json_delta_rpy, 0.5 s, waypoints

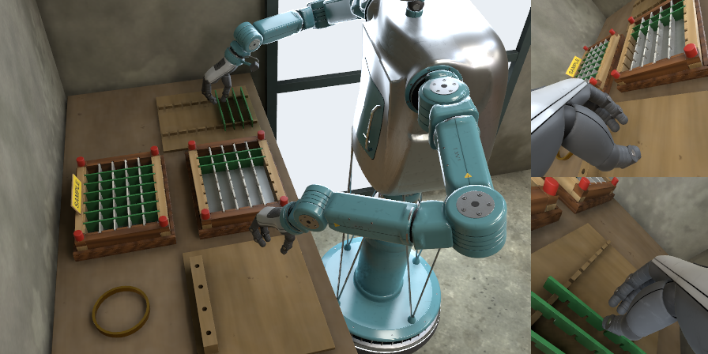R 518 -328 71, 0 0 -100, 99 13 0, 13, tips 15 33 125, 21 61 125, 4 61 125. L 413 333 138, 0 0 -100, -74 68 0, 33, tips 15 -23 124, 21 -71 125, 4 -71 126. Base. Camera 507 1091 1065, -7 -72 -69, -100 10 0

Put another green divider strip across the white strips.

{"right": {"position": {"x": 0.6, "y": -0.7, "z": -31.7}, "rotation": {"roll": -0.6, "pitch": -0.4, "yaw": 0.0}, "grip": 0.15, "thumb": {"thumb_x": 0.1, "thumb_y": 0.2, "thumb_z": 0.0}, "index": {"index_x": 0.0, "index_y": 0.2, "index_z": 0.0}, "middle": {"middle_x": 0.0, "middle_y": 0.1, "middle_z": 0.0}}, "left": {"thumb": {"thumb_x": 0.0, "thumb_y": -0.1, "thumb_z": 0.0}, "index": {"index_x": 0.0, "index_y": -0.1, "index_z": 0.0}, "middle": {"middle_x": 0.0, "middle_y": -0.1, "middle_z": 0.0}}, "base": {"forward": 0.0, "left": -0.1, "turn_left": 0.0}}
